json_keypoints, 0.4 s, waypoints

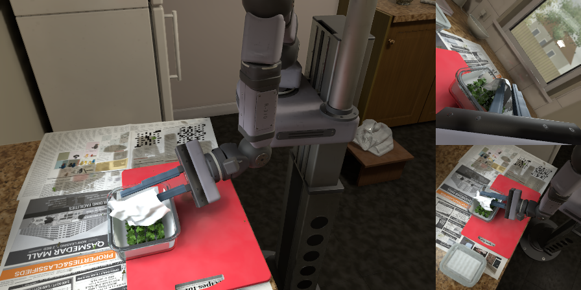R 423 336 87, 95 29 -14, 30 -64 70, 18. Camera 303 845 570, -8 -81 -58, -99 11 0
{"arm": {"points": [308.9, 301.6, 104.3, 416.8, 348.4, 73.8, 428.4, 323.6, 100.9]}}

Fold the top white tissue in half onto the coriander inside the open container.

{"arm": {"points": [308.0, 304.6, 101.7, 417.2, 348.8, 73.9, 426.3, 329.2, 95.3]}}
